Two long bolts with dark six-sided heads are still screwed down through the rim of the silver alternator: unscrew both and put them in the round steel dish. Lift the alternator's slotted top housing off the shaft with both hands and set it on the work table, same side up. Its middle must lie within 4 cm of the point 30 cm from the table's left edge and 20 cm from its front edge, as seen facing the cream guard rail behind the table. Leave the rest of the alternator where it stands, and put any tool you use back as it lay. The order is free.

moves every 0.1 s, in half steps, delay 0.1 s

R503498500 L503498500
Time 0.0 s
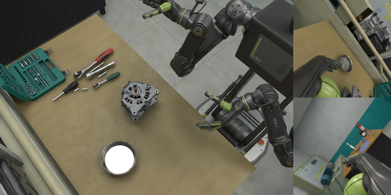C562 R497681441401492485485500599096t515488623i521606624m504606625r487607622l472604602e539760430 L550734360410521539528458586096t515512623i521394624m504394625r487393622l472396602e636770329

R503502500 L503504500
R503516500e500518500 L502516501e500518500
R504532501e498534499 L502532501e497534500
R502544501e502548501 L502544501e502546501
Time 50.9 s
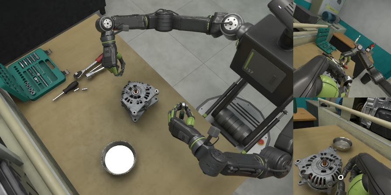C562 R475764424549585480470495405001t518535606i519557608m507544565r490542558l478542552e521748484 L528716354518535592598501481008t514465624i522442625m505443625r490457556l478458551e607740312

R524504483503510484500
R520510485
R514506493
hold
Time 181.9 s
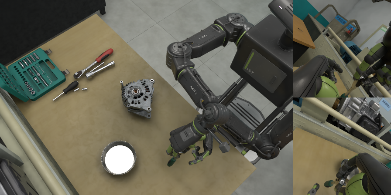C562 R527748325498600495407496464016t514531624i523559625m506564626r490543556l478542551e529715409 L534757327409506459460511591051t514497625i517407626m504455590r490462574l479462563e627795344

Li502491498m502449526r498432539l492441538
Li502496499m499468507l493438515
Rt499512496i500501500 Lm499483500r500475500
Li501500500r500492499l500486494
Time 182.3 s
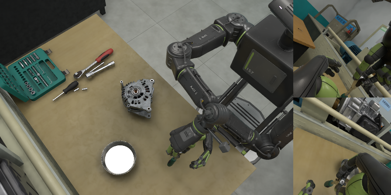C562 R527748325498600495407496464016t514531624i523559625m506564626r490543556l478542551e529715409 L534757327409506459460511591096t515512623i520394624m505401626r487398622l472404606e627795344

Ll500495497
Lm500498500
Ri500499500m500488495
hold
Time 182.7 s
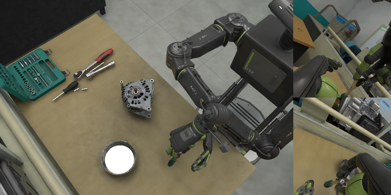C562 R527748325498600495407496464016t514531624i523559625m506565626r490543556l478542551e529715409 L534757327409506459460511591096t515512623i521396625m504394625r487393622l472398603e627795344

hold
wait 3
Rt500512497
hold
hold
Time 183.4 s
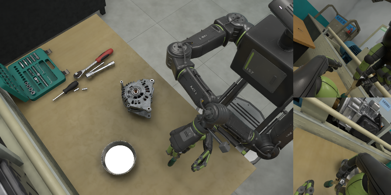C562 R527748325498600495407496464016t515531624i523559625m506565626r490543556l478542551e529715409 L534757327409506459460511591096t515512623i521396625m504394625r487393622l472397603e627795344

hold
hold
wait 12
Rm499487494
hold
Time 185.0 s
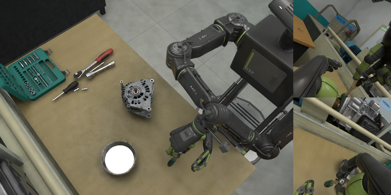C562 R527748325498600495407496464016t515531624i524559625m506565626r490543556l478542551e529715409 L534757327409506459460511591096t515512623i521396625m504394625r487393622l472397603e627795344

hold
hold
Rt499513496
hold
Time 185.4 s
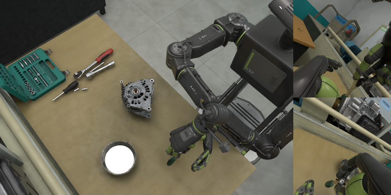C562 R527748325498600495407496464015t515531624i524559625m505564625r490543556l478542551e529715409 L534757327409506459460511591096t515512623i521396625m504394625r487393622l472397603e627795344

Rt499514496
hold
Rt499515495m500487494
hold
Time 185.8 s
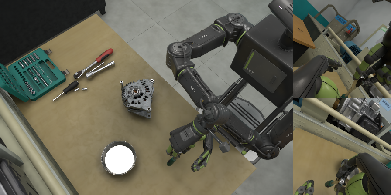C562 R527748325498600495407496464015t515531624i524559625m505564625r490543556l478542551e529715409 L534757327409506459460511591096t515512623i521396625m504394625r487393622l472397603e627795344

Rm500486494
Rt499515495i499499499
Rm500486493
Rt499516494
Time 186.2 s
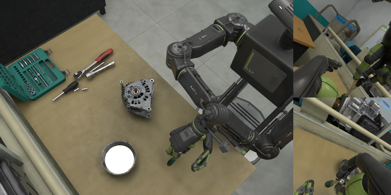C562 R527748325498600495407496464015t515532624i523559624m506564625r490543556l478542551e529715409 L534757327409506459460511591096t515512623i521396625m504394625r487393622l472397603e627795344

Ri500498500
hold
Rt499516495
hold
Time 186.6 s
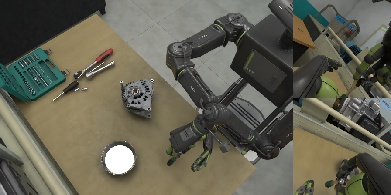C562 R527748325498600495407496464015t515532624i523559625m506564625r490543556l478542551e529715409 L534757327409506459460511591096t515512623i521396625m504394625r487393622l472397603e627795344

hold
hold
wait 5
R502496501 L500498500499502502500t500498501i500501500m500501500r500501500l500501501
R502490501 L495500491496520505500t500484502i500512501m500512500r500512500l500510505
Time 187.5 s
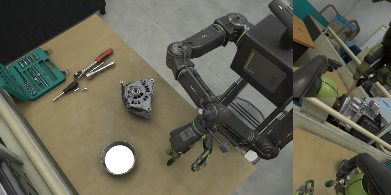C562 R527748325498600495407496464015t515531624i523559625m506564625r490543556l478542551e529715409 L534757327409506460460511591096t515512623i521396625m504394625r487393622l472397603e627795344

R502482501 L490500481495540509500
R503476500 L485494477494550513500t500488500i501509499m500512500r500510499l500509504
R504470501 L481488479496554515500t500499500i500497499m500501500r500505500l500502501
R503466503 L476484485496554515500t500485500i500506500m500506500r500505500l500502501
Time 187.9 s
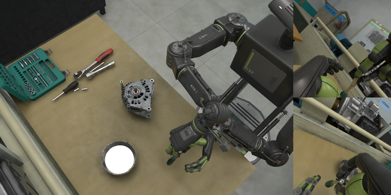C562 R527744325498600495407496464015t515531624i523559625m506564625r490543556l478542551e530713409 L530756324401498487487512598073t515496625i521409626m504407625r487406622l472407608e639793330

R500464503 L472482493494552513500t500494500i500503500m500502500
R500468503 L470484499494552513500t500482499i500510501m500505500
R502470504 L468486505493552515500t500508499i500499500m500501500
R502474504e504482501 L463490514494552513500
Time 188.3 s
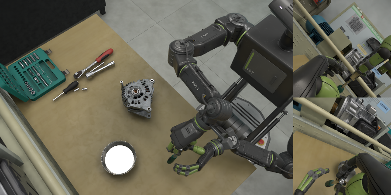C562 R527738325498600495407496464015t515531624i523559625m506564625r490543556l478542551e531709408 L524753324404488525523516596056t515484625i521414626m504410625r487410622l472408608e644787319

R500478503e504484501 L461492522494552513500i500496499
R500484503 L457496534494552513500
R500488503 L456506541496548512500
R500492503 L473506530496528507500
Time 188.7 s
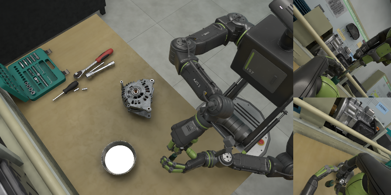C562 R527734325498600495407496464015t515531624i523559625m506564625r490543556l478542551e532707408 L515752330422481560556523580070t515495624i521411625m504411625r487410622l472408608e636789326

L493504512499510502500
Rt498517494m500485493 L502498501
hold
Lt500494500i500505500m500506500r500506500l500505501
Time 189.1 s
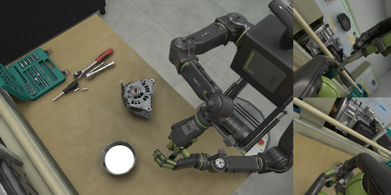C562 R527734325498600495407496464015t515531624i523559625m507564625r490543556l478542551e532707408 L513753333428480566562525575070t515496624i521411625m504411625r487410622l472408608e634790328

L499498507m500510500r500510500
L501498511t500494500i500505500m500505500r500505500l500505500
L500498513t500495500i500505500m500505500r500504500l500504500
L501498511t500496500i500505500r500502500l500504500
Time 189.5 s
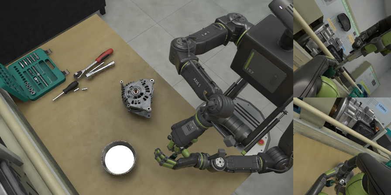C562 R527734325498600495407496464015t514531624i523558625m507565625r490543556l478542551e532707408 L513753334428480566562525575058t515490624i521416625m504418625r487418622l472415609e634790328

Lt500491500i500505500m500504500
Lt500498500i500502500m500501500
hold
hold
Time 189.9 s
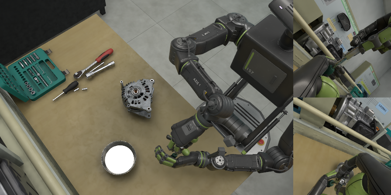C562 R527734325498600495407496464015t514531624i523558625m507565625r490543556l478542551e532707408 L513753335428480566562525575049t515484624i521421625m504421625r487420622l472418609e634790328

Lt499507500i500507500m500508500r500507500l500506500
Rt500517494i500500499m498485493 Lt499508500i501507501m499507502r498508502l499514501
Li502515497m500515495r499515497l499514500
Li501515497m501515495r500515496l500514499
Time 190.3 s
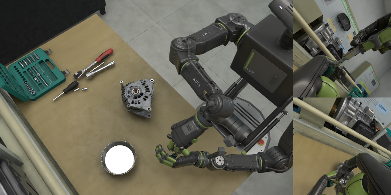C562 R527734325498600495407496464015t515532624i524559624m506565625r490543556l478542551e532707408 L513753335428480566562525575047t514492624i522430625m504430625r486429622l471430610e634790328

Li500515496m501514494r501515495l503513498
Li499514494m501513493r502514494l504512497
Li499514494m500513492r502513493l504512496
Li499513493m500512492r502512493l504511495
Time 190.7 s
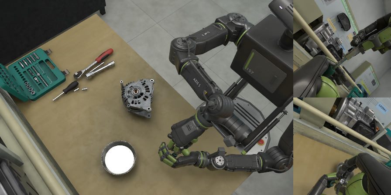C562 R527734325498600495407496464015t515532623i524559624m506565625r490543556l478542551e532707408 L513753335428480566562525575029t514493624i522450618m505449616r488449614l475446607e634790328

Li498512492m500511491r501512492l504511494
Li498512491m501510490r501511491l504510494
Li498511491m501510490r501510491l504510493
Li499510490m500509489r501509490l504509492
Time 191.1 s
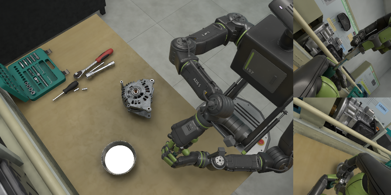C562 R527734325498600495407496464015t515532623i524559624m505565625r490543556l478542551e532707408 L513753335428480566562525575014t514493624i519465608m505463604r490463604l479460599e634790328

R500496503499500502500 L500498503i501510489m500508489r502509490l504509492
Li502508490m500507489r501508489l504508491
Rt498515495i499494498m500486494 Li501502495m500505490r501507489l504507491
Li499497499m500502492r501505489l504504493
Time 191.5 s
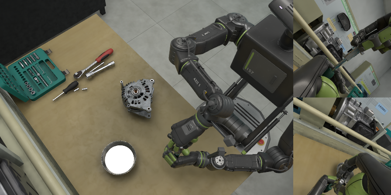C562 R527734325497600495407496464014t515532623i523558624m506564625r490543556l478542551e532707408 L513753335428480566562525575004t514493624i520475596m505473590r492474590l481471588e634790328

Li498496500m500500494r500503492l504502494
Rt499516495i499499500m500485493 Li499497498m500499495r500501493l503500495
Li500499497m500499495r500500494l503500496
Li500499496m500499495r500499495l503500496
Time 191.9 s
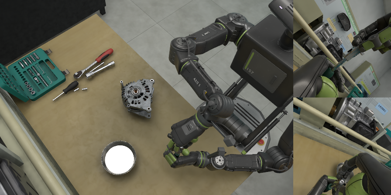C562 R527734325497600495407496464013t515532624i523556623m506564625r490543556l478542551e532707408 L513753335428480566562525575007t514493624i519471594m505472582r492476580l482473581e634790328

Li500500496m500498496r499499495l503500496
Li500500496m500498496r499499496l502499496
Li500500495m500498496r499498496l502499496
Lm500498496r499498496l502499496
Lt500499500i500499496m500497496r499497498l501497499
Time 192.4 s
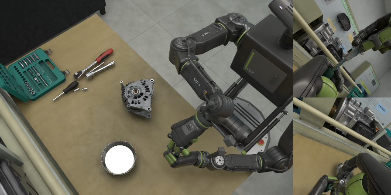C562 R527734325497600495407496464013t515532624i522556623m506564625r490543556l478542551e532707408 L513753335428480566562525575008t514493624i519471587m505470575r492474574l482473576e634790328

Lt501487500i500499496m500498496r499498496l502499496
Li500499496m500497496r500498496l502499495
Li500499496m500497496r500498495l502500494
Lt501497500i500499496m500497497r500498496l502499495
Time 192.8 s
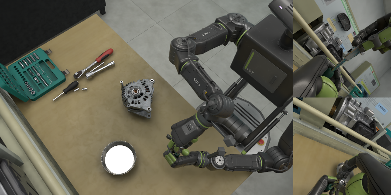C562 R527734325497600495407496464013t515532624i522556623m506564625r490543556l478542551e532707408 L513753335428480566562525575000t515482624i519470582m505466570r492472568l482472571e634790328

Li500499496m500497497r499497497l501499495
Li500499496m500497497r499497497l501499496
Li500498496m500497497r499497497l501498496
Li500498496m500497497r499497497l501498496
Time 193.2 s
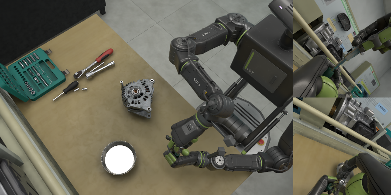C562 R527734325497600495407496464013t515532624i522556623m506564625r490543556l478542551e532707408 L513753335428480566562525575001t516481624i519468577m505462566r491468564l481470565e634790328

Li501498496m500497497r499497497
Li501498496m500497497r499497497l500498497
Li501498496m500497497r499497498l500498497
Li500498497m500497498l500498497
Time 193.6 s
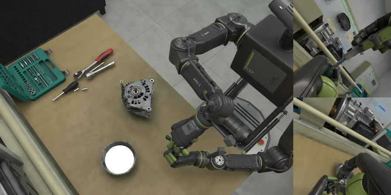C562 R527734325497600495407496464013t515532624i522556623m506564625r490543556l478542551e532707408 L513753335428480566562525575003t516480624i520465571m505459564r490464560l481468561e634790328

Li500497497r499497498l500498497
Li500497497m500499498r500497498l500498497
Li500497497m500500499r500497497l500498497
Li500497497m500501499r500497497l501497497
Li500497497m500502499l501497497
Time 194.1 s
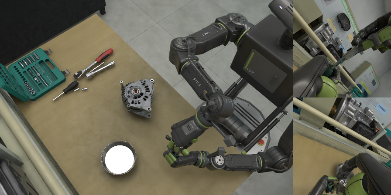C562 R527734325497600495407496464013t515532624i522556623m506564625r490543556l478542551e532707408 L513753335428480566562525575006t516480624i520461566m505459564r490463559l479465557e634790328

hold
Lt499505500i501498498m500500501r500500499l499498497
Lt499489500r499500499
Lt500475498i502498498m500498502l499498497
Lt503468492r499499498
